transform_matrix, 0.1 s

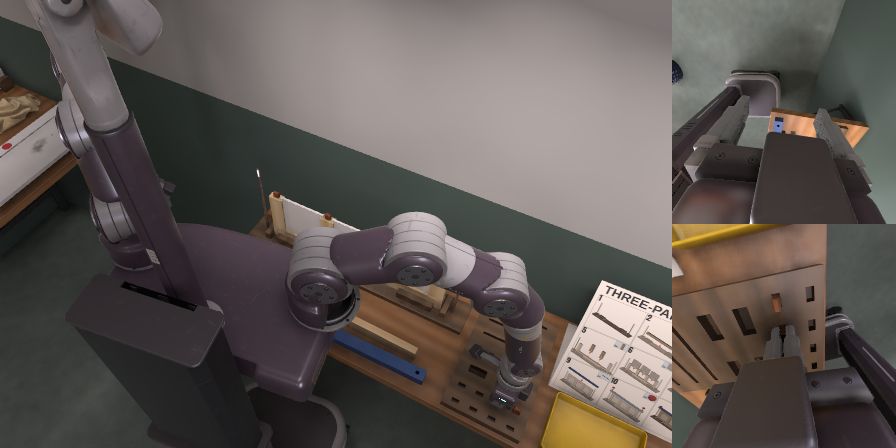R 155 -569 45, 0 0 -100, -99 17 0, 7. L 270 372 204, -1 -1 -100, 99 -17 -1, 94. Base. Camera -400 -393 1276, 58 22 -78, 34 -94 -2
right matrix: -0.170 -0.985 -0.004 0.155 -0.985 0.170 0.002 -0.569 -0.002 0.004 -1.000 0.045; gripper: 0.007
left matrix: 0.166 0.986 -0.008 0.270 0.986 -0.166 -0.006 0.372 -0.007 -0.007 -1.000 0.204; gripper: 0.094
base: 0.000 0.000 0.000

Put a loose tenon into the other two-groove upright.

right matrix: -0.170 -0.985 -0.004 0.156 -0.985 0.170 0.003 -0.569 -0.002 0.004 -1.000 0.064; gripper: 0.000
left matrix: 0.166 0.986 -0.009 0.270 0.986 -0.166 -0.008 0.373 -0.009 -0.007 -1.000 0.204
